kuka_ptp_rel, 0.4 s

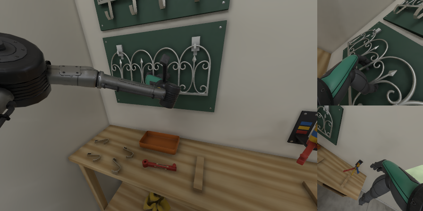R joints -3 129 67 71 -70 105 -162, 420 -349 563, 0 0 -100, 100 0 0, 96, tips 15 -12 123, 21 106 124, 4 106 125, -13 107 122, -28 104 102. L joints 140 28 -134 97 29 -85 -155, 708 225 368, 100 -4 5, -4 -100 0, 54, tips 16 -10 124, 24 -84 125, 6 -76 125, -10 -43 55, -22 -42 51. Torso joints 188. Base. Head 21 14. Camera 178 33 468, 85 34 -41, 34 -94 -7

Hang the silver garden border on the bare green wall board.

L: GRIP(60.8)
L: SET_thumb({thumb_x -0.7, thumb_y 15.2, thumb_z 0.5})
L: SET_index({index_x 0.6, index_y -11.2, index_z 0.2})
L: SET_middle({middle_x 0.2, middle_y -7.7, middle_z 1.0})
